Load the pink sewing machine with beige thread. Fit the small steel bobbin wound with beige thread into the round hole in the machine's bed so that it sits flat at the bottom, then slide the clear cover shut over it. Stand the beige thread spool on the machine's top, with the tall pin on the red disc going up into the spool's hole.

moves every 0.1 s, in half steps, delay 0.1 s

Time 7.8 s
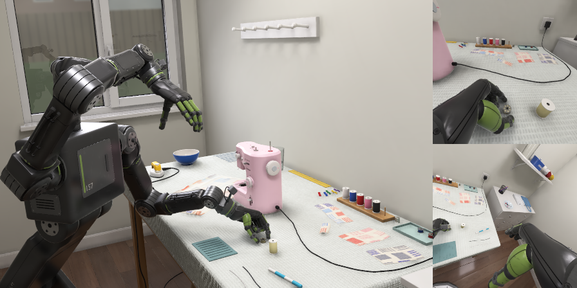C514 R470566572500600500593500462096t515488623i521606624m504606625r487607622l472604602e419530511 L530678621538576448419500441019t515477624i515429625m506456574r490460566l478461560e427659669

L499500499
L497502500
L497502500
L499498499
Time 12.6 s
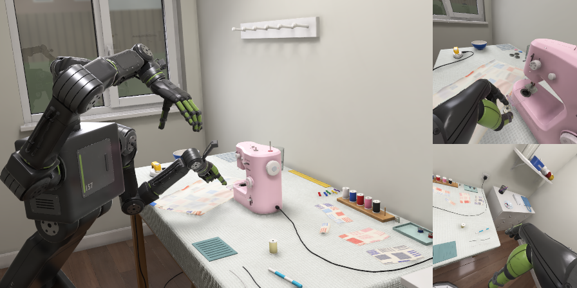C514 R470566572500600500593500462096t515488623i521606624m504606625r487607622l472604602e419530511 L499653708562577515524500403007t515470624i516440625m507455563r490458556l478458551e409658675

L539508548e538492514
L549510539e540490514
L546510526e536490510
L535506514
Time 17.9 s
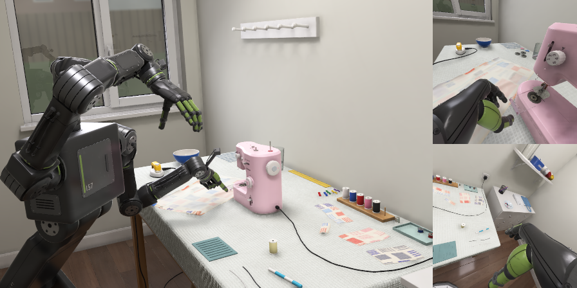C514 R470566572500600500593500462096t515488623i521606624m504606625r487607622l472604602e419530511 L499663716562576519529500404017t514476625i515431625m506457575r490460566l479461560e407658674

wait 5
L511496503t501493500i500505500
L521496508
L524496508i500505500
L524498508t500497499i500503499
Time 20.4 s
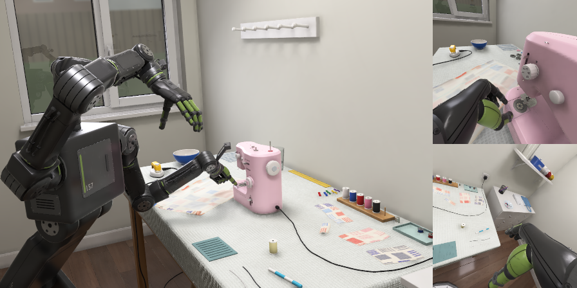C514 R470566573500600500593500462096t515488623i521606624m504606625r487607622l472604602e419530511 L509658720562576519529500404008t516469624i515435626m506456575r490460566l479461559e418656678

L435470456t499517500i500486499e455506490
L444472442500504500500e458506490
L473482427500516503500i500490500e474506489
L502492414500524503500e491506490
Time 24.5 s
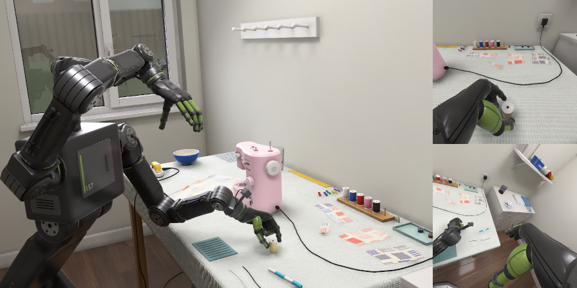C514 R470566572500600500593500462096t515488623i521606624m504606625r487607622l472604602e419530511 L537672600539582458426501433026t515482624i515425626m506457574r490460566l479461559e442660649

Lt500495500i500505500
hold
Li500505500
Lt500496500i500505500
Li500505500
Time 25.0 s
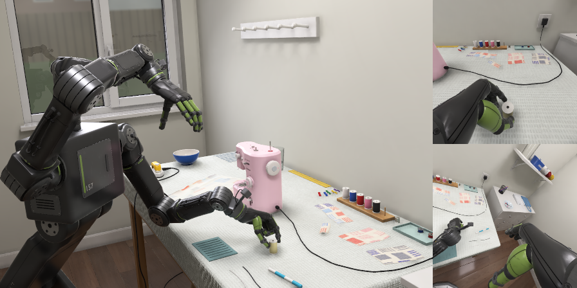C514 R470566572500600500593500462096t515488623i521606624m504606625r487607622l472604602e419530511 L537672600539582458426501433020t515478624i515429626m506457574r490460567l479461559e442660649

Lt500497500i500506500
Lt500496500i500506500
Lt500496500i500506500
Lt500499500i500502499
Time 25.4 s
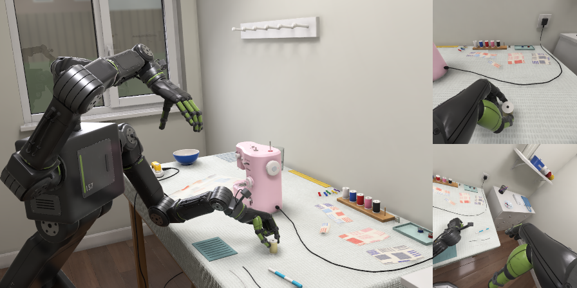C514 R470566572500600500593500462096t515488623i521606624m504606625r487607622l472604602e419530511 L537672600539582458426501433014t515475624i515435626m506457574r490460567l479461559e442660649

Lt500495499i500507498m500500499r500500499
Lt501490497i502511496m500500497r500500497l500500498
Lt501487496i502513496l501500497
Lt501487497m500500497r500500497
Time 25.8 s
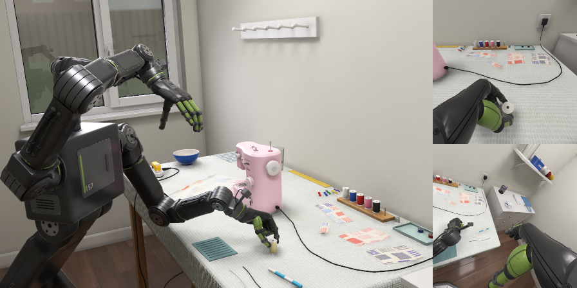C514 R470566572500600500593500462096t515488623i521606624m504606625r487607622l472604602e419530511 L537672600539582458426501433013t515474624i515437625m506456573r490460565l479461559e442660649

Lt501486497m500500497r500500497l501499497
Lm500500497r500500497
Lm500500497r500500497l500500498
Lt501487497m500500497r500500497l500500498
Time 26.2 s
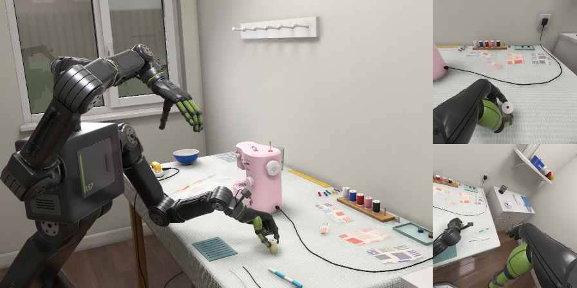C514 R470566572500600500593500462096t515488623i521606624m504606625r487607622l472604602e419530511 L537672600539582458426501433012t515474624i516437625m506456569r490460561l479460555e442660649

L499494499
L499474499500498500500m500500497r500499497l500499498
L497448500499494499500
L497428506500492500500m500500497e527488491
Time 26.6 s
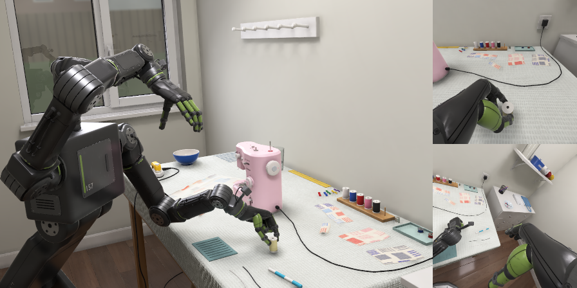C514 R470566572500600500593500462096t515488623i521606624m504606625r487607622l472604602e419530511 L537668600539582458427500432012t515474624i516437625m506456566r491460558l479460553e443660648

L497418514500490500500m500499498r499499499l500499499e534484493
L493414531500490500500e531484499
L489418548500488500500e528484507
L487422563500488500500m500499499r500498499l500499499
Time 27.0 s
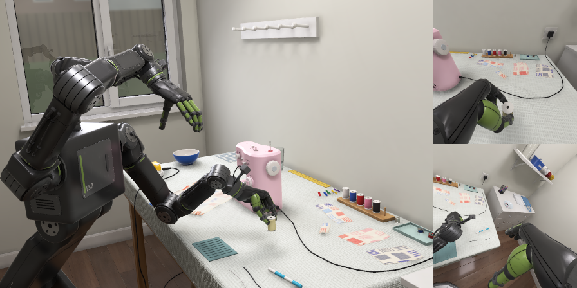C514 R470566572500600500592500462096t515488623i521606624m504606625r487607622l472604602e419530511 L536651605542582461432500427012t515474624i516437625m506455563r490459557l478459551e449657647

L487426574500488500500
L485428579503488500500
L485428579503488500500
L484430577500488500500
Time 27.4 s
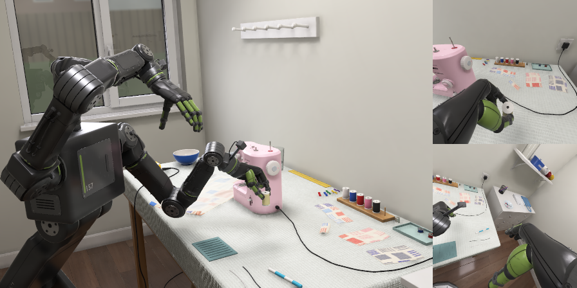C514 R470566572500600500593500462096t515488623i521606624m504606625r487607622l472604602e419530511 L533635622546582466439500420013t515474624i516437625m506454562r490457556l478458551e454653651

L485432576500488500500
L487440569500490500500e523478514
L490446560501490499500e518498440
L487452560501490499500e521504381
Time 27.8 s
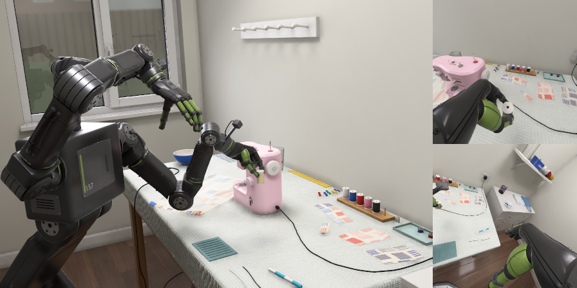C514 R470566572500600500593500462096t515488623i521606624m504606625r487607622l472604602e419530511 L530622639549582469446500416013t515474624i516437625m506454562r490457556l478458551e459648656

L484452569503488500500e531484382
L484448583503486500500e543462414
L480450591501486501500e548450448
L480454594501486501500e546446477
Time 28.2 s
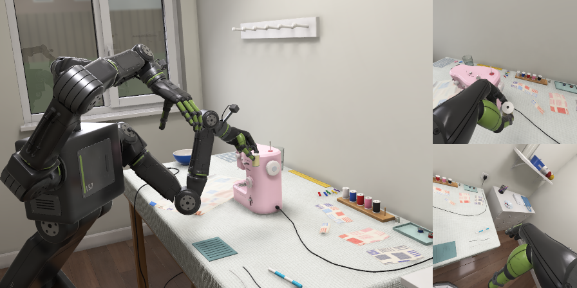C514 R470566572500600500592500462096t515488623i521606624m504606625r487607622l472604602e419530511 L527611655551581472453500412013t515474624i516437625m506454562r490457556l478458551e466645634

L482454595503486500500e544446500
L482456595503486500500e542448516
L480460597501486499500e542442513
L483462594501486499500e541434506
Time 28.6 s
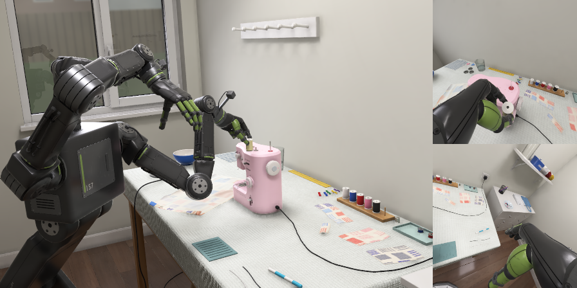C514 R470566572500600500592500462096t515488623i521606624m504606625r487607622l472604602e419530511 L524603676553582477462499408013t515474624i516437625m506454562r490457556l478458551e476633633

L492466583503488500500e537434502
L507472567501488501500e530438494
L531482542500486500500e519454485
L547490519501488499500
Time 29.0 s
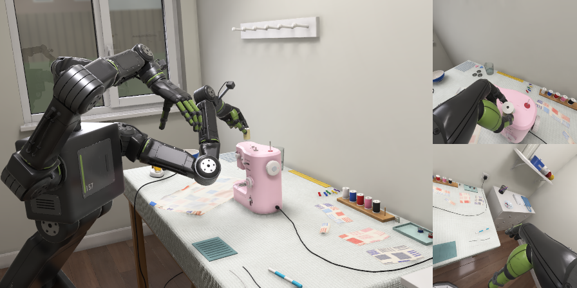C514 R470566572500600500593500462096t515488623i521606624m504606625r487607622l472604602e419530511 L524597693555582482470499405013t515474624i516437625m506454562r490457556l478458551e484618633

L547496501501490499500
L536498492
L517498492
L503496497501498499500
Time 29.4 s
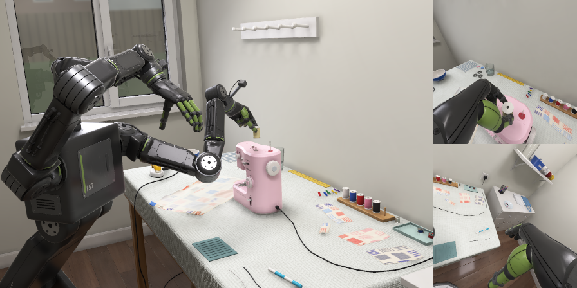C514 R470566572500600500592500462096t515488623i521606624m504606625r487607622l472604602e419530511 L534597694555582485475499403013t515474624i516437625m506454562r490457556l478458551e485615631

hold
hold
L514500495
L533502492
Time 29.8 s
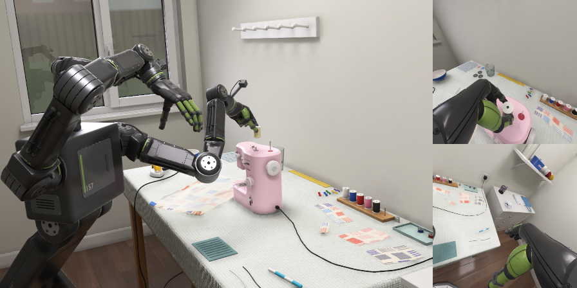C514 R470566572500600500593500462096t515488623i521606624m504606625r487607622l472604602e419530511 L534597694556582486476500403013t515474624i516437625m506454562r490457556l478458551e485615630

L540504490
L537502490
L533502492
L524500494
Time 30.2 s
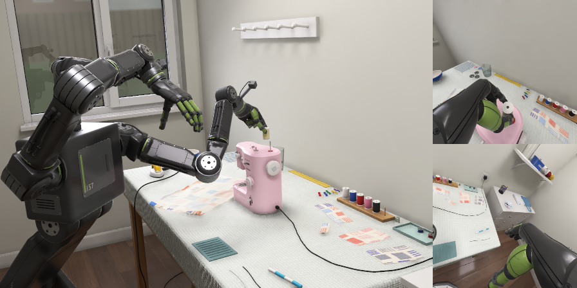C514 R470566572500600500592500462096t515488623i521606624m504606625r487607622l472604602e419530511 L543598692556582486476500403013t515474624i516437625m506454562r490457556l478458551e485615630

L513498496
hold
hold
hold
L496498498
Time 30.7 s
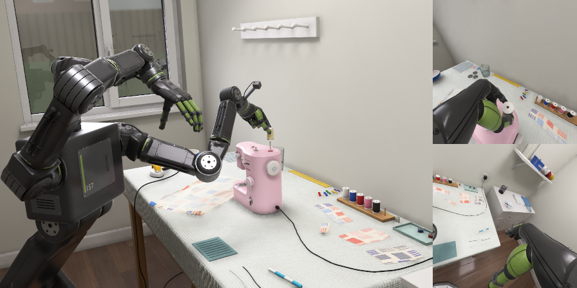C514 R470566572500600500593500462096t515488623i521606624m504606625r487607622l472604602e419530511 L546598692556582486476500403013t515474624i516437625m506454562r490457556l478458551e486614629

hold
L496500498
L497502500
L497504500
hold
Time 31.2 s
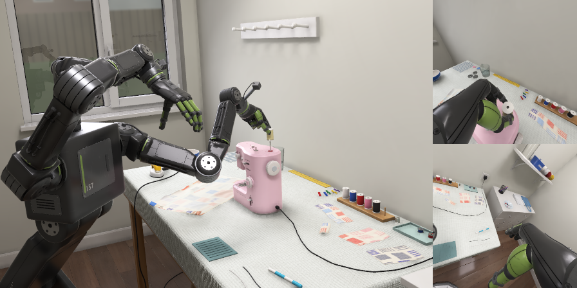C514 R470566572500600500593500462096t515488623i521606624m504606625r487607622l472604602e419530511 L546599692556582486476500403013t515474624i516437625m506454562r490457556l478458551e485615629

L496502498
L496502498
L499502499
L499500499
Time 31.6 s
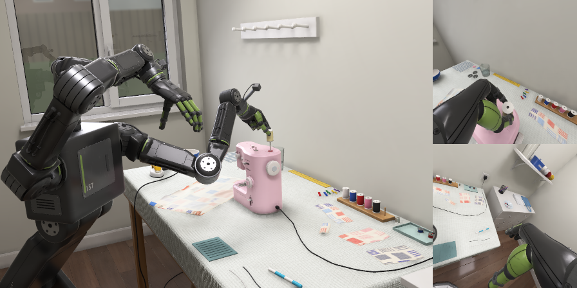C514 R470566572500600500593500462096t515488623i521606624m504606625r487607622l472604602e419530511 L546600692556582486476500403013t515474624i516437625m506454562r490457556l478458551e485616629

L497502497
L496504498
L499496499
hold
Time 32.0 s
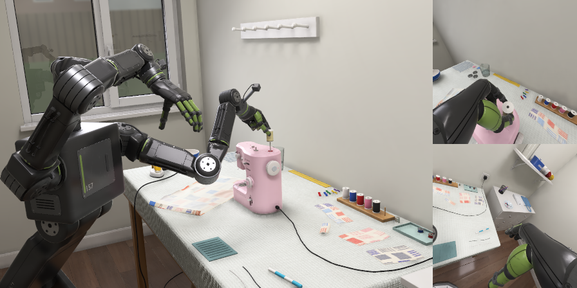C514 R470566572500600500593500462096t515488623i521606624m504606625r487607622l472604602e419530511 L546600692556582486476500403013t516474624i516437625m506454562r490457556l478458551e485616629

L499498499t500486497
hold
hold
hold
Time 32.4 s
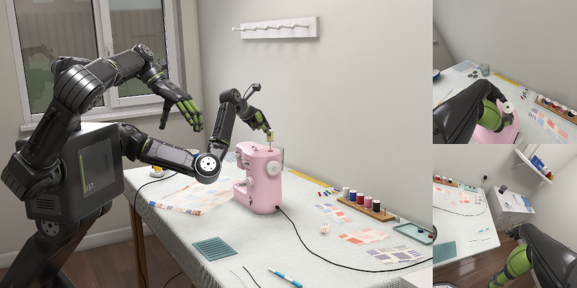C514 R470566572500600500593500462096t515488623i521606624m504606625r487607622l472604602e419530511 L546600692556582486476500403013t516474624i516437625m506454562r490457556l478458551e485616629

hold
L499496499
L499494499
hold
